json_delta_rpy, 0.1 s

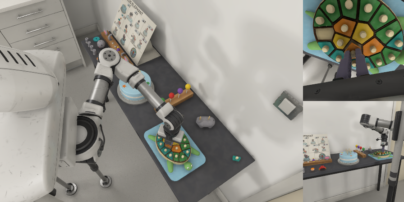R 580 80 851, 0 -1 -100, 86 -50 0, 11. Base. Camera 424 -318 1828, 9 56 -83, 99 -16 0

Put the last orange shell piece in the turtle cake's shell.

{"arm": {"position": {"x": 0.9, "y": 0.8, "z": -5.1}, "grip": 0.00}}
